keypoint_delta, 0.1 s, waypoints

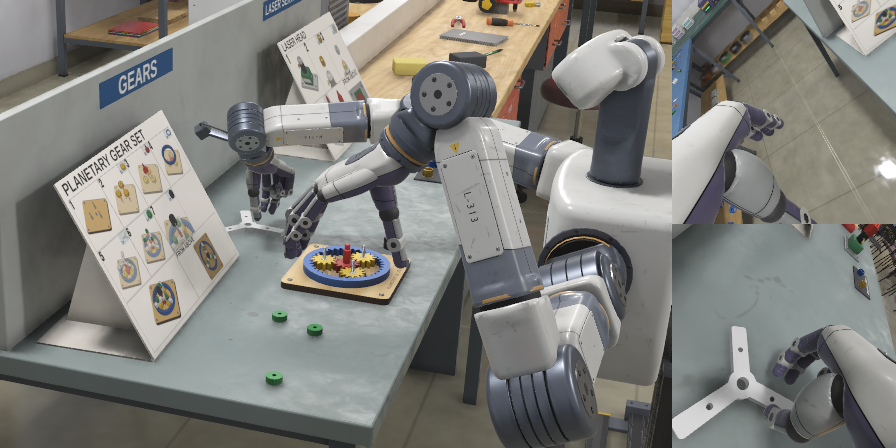R -103 781 2026, 0 100 0, 40 0 92, 28, tips 14 25 124, 24 68 125, 6 68 125, -10 40 66, -22 39 59. L 39 489 1156, 0 100 0, 96 0 -27, 96, tips 15 12 123, 21 -106 124, 4 -106 125, -13 -107 122, -28 -104 102. Camera 828, 2 37 93, 100 -5 0

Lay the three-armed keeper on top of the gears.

R500527499498501496497501506t500500500m500500500l500500500 L501499501
